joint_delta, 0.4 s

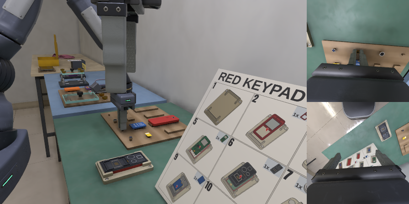R joints -43 28 -15 80 -11 83 31, 443 -43 287, 0 0 -100, 0 100 0, 110. L joints 7 26 -19 114 -18 34 19, 382 351 30, 0 0 -100, -47 88 0, 9. Torso joints 463. Base. Camera 481 -317 336, 1 95 -31, 100 0 3

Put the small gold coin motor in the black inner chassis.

L500500500500500501500497 B500500500
